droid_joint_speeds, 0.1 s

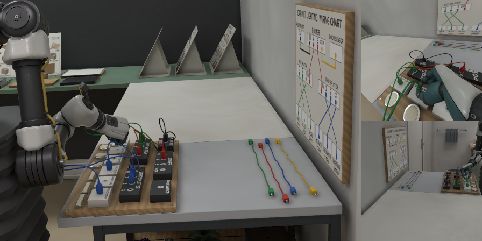R joints -24 5 124 -33 -59 104, 364 -324 897, 66 13 -74, 20 -98 0, 2, tips 15 35 124, 16 59 125, 7 45 65, -10 42 58, -21 41 52. Torso joints 397. Base. Camera -1234 -566 1363, 97 2 -25, 1 -100 -6

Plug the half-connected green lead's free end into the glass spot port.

[0.04, 0.03, -0.04, 0.02, -0.01, 0.01, 1.00, 0.000, 0.000, 0.000, 0.000, 0.000, 0.000, 0.000, 0.000, 0.000, 0.000, 0.000, 0.000, 0.000, 0.000, 0.000, 0.000, 0.000, 0.000, 0.00]
